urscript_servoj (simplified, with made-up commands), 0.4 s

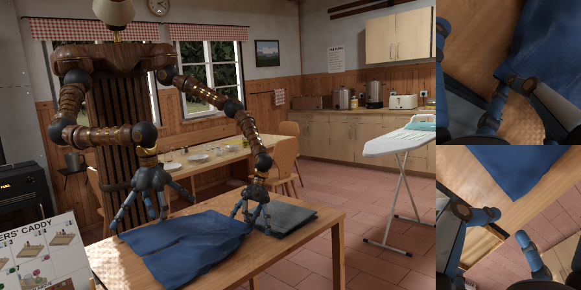R joints 28 63 -74 64 59 -92 28, 829 -212 1058, -1 0 -100, 100 7 -1, 40, tips 0 -30 179, 146 0 157, 0 30 179, -146 0 157. L joints 38 63 -110 54 107 -50 101, 764 223 854, 3 -43 -90, 6 -90 43, 0, tips 0 3 179, 116 0 177, -4 -12 184, -115 0 177. Torso joints 572. Base. Camera 1796 -564 1481, -82 53 -20, 56 82 -10
right: servoj([0.4970, 1.0949, -1.2850, 1.1254, 1.0218, -1.6008, 0.4840])
right: rq_move(202)
right: set_thumb([0.000, -0.030, 0.179])
right: set_index([0.146, 0.000, 0.157])
right: set_middle([0.000, 0.030, 0.179])
right: set_ring([-0.146, 0.000, 0.157])
left: servoj([0.6575, 1.1001, -1.9213, 0.9384, 1.8622, -0.8698, 1.7589])
left: rq_move(255)
left: set_thumb([0.000, 0.003, 0.179])
left: set_index([0.116, 0.000, 0.177])
left: set_middle([-0.004, -0.012, 0.184])
left: set_ring([-0.115, 0.000, 0.177])
set_torso([0.572])
set_base([0.000, 0.000, 0.0000])

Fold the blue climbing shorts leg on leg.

right: servoj([0.5012, 1.1072, -1.3042, 1.1282, 1.0400, -1.5929, 0.4909])
left: servoj([0.6620, 1.1219, -1.9441, 0.9607, 1.8828, -0.8617, 1.7708])
left: set_thumb([0.000, -0.030, 0.153])
left: set_middle([0.000, 0.045, 0.137])
set_torso([0.565])
set_base([0.000, 0.000, -0.0003])
